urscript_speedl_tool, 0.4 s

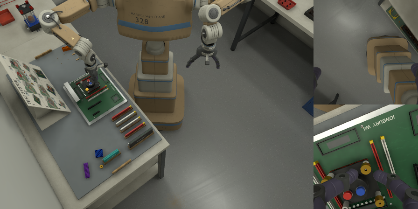R -360 1285 842, 1 100 0, 24 0 -97, 21, tips 0 -19 146, 0 19 147. L 222 1029 757, 0 100 0, -100 0 5, 126, tips 0 75 146, 0 -74 147. Base. Camera 1388, 0 88 47, 100 0 0

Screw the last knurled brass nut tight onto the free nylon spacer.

speedl(in_tool([0.000, -0.001, -0.025, 0.00, 0.00, 0.00]), a=5) # right
rq_move(194) # right
set_thumb([0.000, -0.005, 0.000]) # right
set_index([0.000, 0.005, 0.000]) # right
speedl(in_tool([0.000, 0.000, 0.000, 0.00, 0.00, 0.00]), a=5) # left
rq_move(0) # left
set_thumb([0.000, 0.000, 0.000]) # left
set_index([0.000, 0.000, 0.000]) # left
set_base([0.000, 0.000, 0.000])
